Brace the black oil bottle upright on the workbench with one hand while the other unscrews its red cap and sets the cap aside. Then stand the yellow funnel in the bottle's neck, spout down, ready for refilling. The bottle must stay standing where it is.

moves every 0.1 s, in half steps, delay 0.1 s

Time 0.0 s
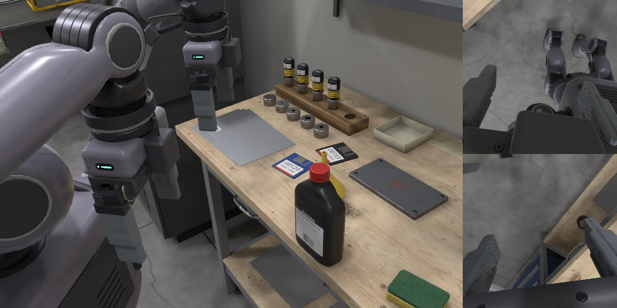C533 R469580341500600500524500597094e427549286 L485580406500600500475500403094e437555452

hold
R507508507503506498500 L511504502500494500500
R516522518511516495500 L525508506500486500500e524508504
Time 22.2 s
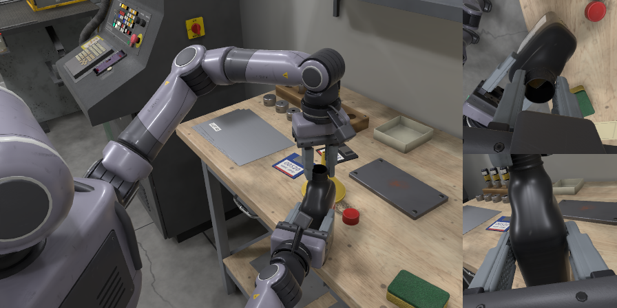C533 R527643411542509591591500458055e469631299 L529623416500600500599500511033e472580458

hold
hold
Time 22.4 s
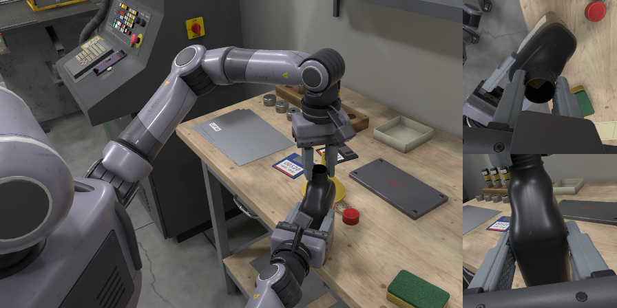C533 R527643411541509591591500458056e469632299 L529623416500600500599500511034e472580458

hold
R498500501
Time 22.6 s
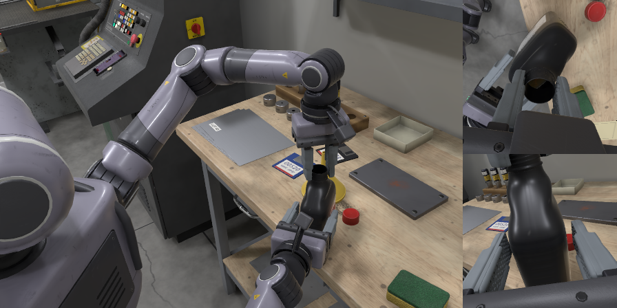C533 R528643411542509590591500458094e469632299 L529623416500600500599500511034e471580458

R497500499500500500500
R490498485
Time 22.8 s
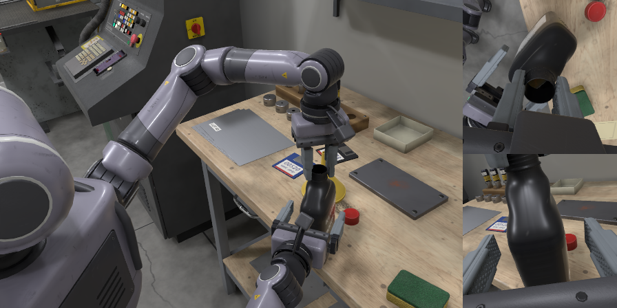C533 R528643411542509590591500458094e469632299 L529623416500600500599500511034e471580458

R485496465
R476494444
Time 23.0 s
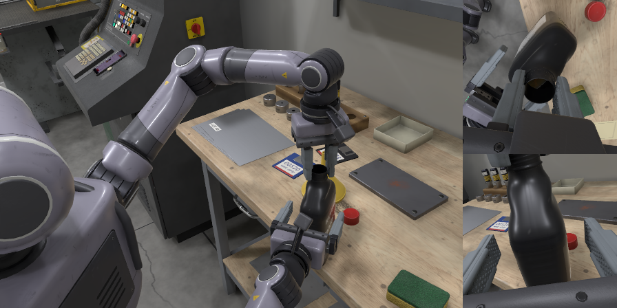C533 R526643409542509590591500458094e470630294 L529623416500600500599500511034e471580458

R469494432 L500500500501498502500
R465492425 L500500500501490502500
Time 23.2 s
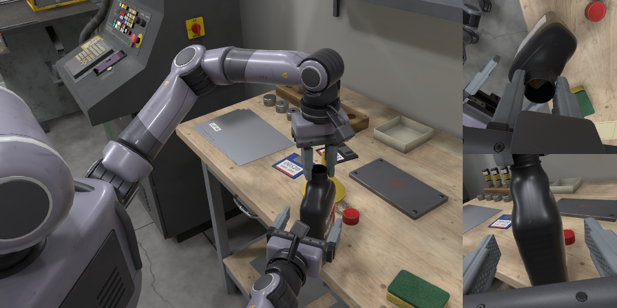C533 R523642402542509590591500458094e470626285 L529623416500600500599500511034e471580458

R466492427500500500500 L500500500500478500500
R471494440 L500498500500464500500
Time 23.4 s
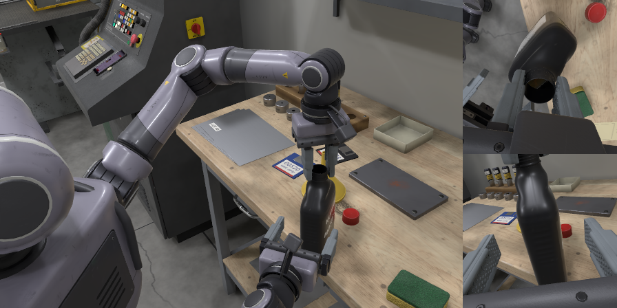C533 R520641394542509590591500458094e470623276 L529624416500600500599500516034e471580458

R479496459 L500498500500454500500
R489498479 L500498500500448500500e500498500
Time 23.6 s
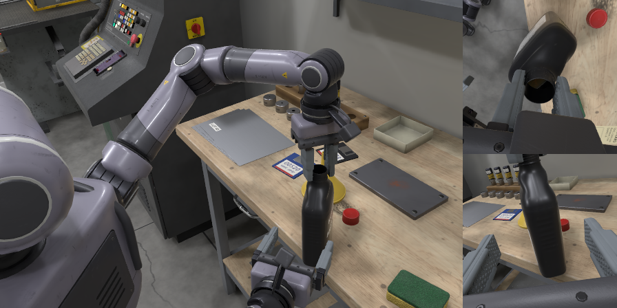C533 R517641388542509590591500458094e469622271 L529624416500600500595500531034e471579458

L500498500501444502500
R500500500 L502498499500446500500
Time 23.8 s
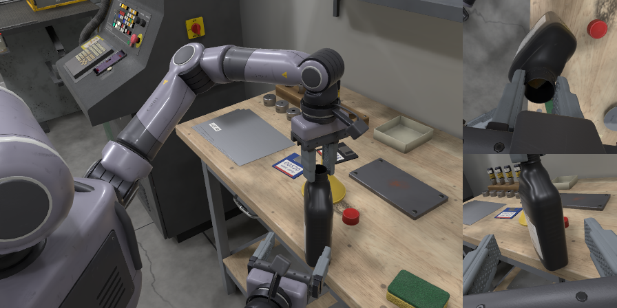C533 R516641386542509590591500458094e468622270 L529624416500600500587500549034e471579458

L502498499500450500500
L500498500500460500500
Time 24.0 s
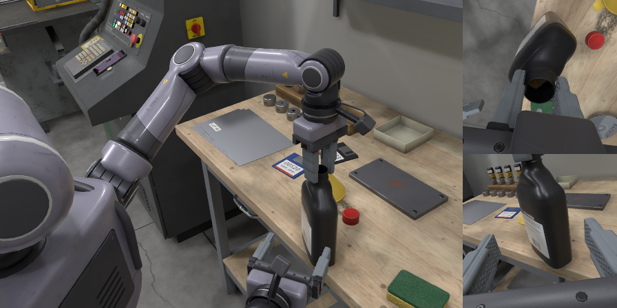C533 R516641386542509590591500458094e468622270 L530624416500600500575500566034e471578457

L500498500500472500500
L500498500500484500500
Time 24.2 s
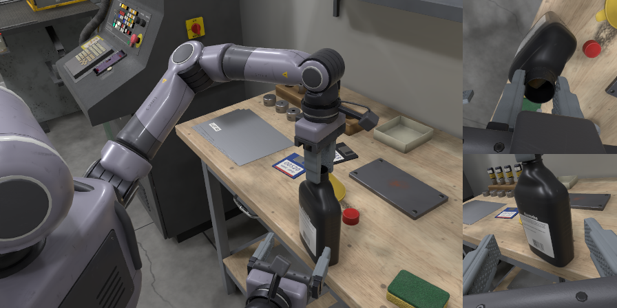C533 R516641386542509590591500458094e468622270 L530624416500600500565500576034e470577457

hold
hold
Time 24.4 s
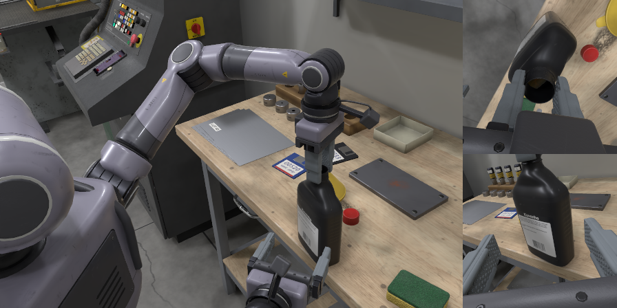C533 R516641386542509590591500458094e468622270 L530624416500600500562500579034e470577457

hold
hold
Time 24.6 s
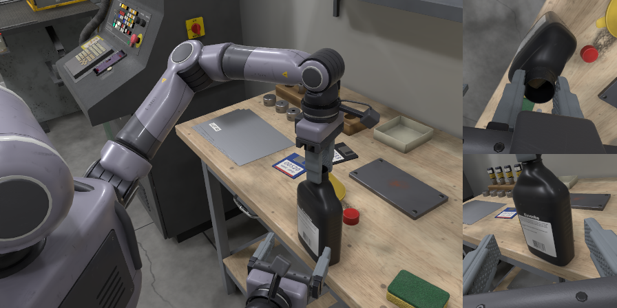C533 R516641386542509590591500458094e468622270 L530624416500600500562500579034e470577457

hold
hold
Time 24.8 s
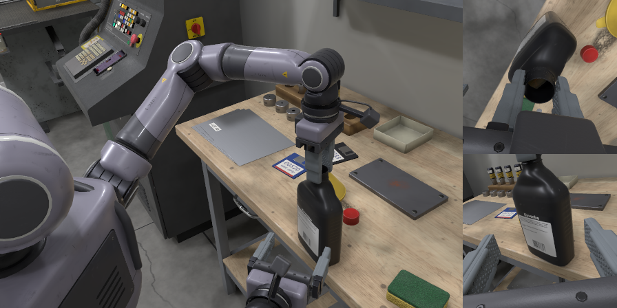C533 R516641386542509590591500458094e468622270 L530624416500600500562500579034e470577457

hold
L500496500500500500522
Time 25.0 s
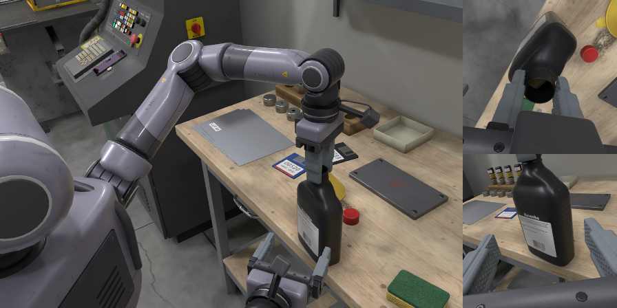C533 R516641386542509590591500458094e468622270 L530624416500600500562500578034e470577457

hold
hold
